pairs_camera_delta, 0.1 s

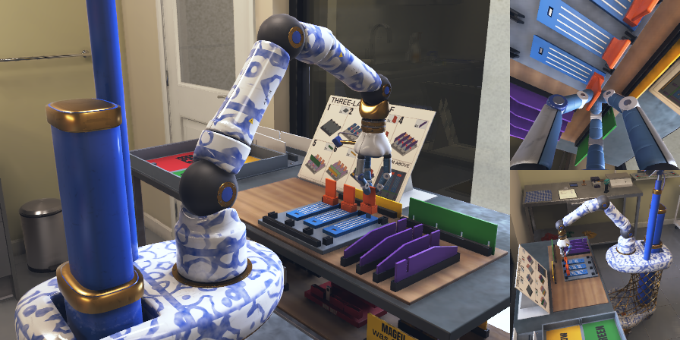R 294 47 1363, 1 96 27, 81 -17 56, 1, tips 0 -11 147, 6 5 146, -5 5 146. Base. Camera 553, -2 -96 -29

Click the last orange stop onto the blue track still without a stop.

position x=+0 y=+8 z=+3 grip=+28 thumb thumb_x=+0 thumb_y=+26 thumb_z=-17 index index_x=-25 index_y=-21 index_z=-24 middle middle_x=+25 middle_y=-22 middle_z=-25 | base forward=+0 left=+0 turn_left=+0.0
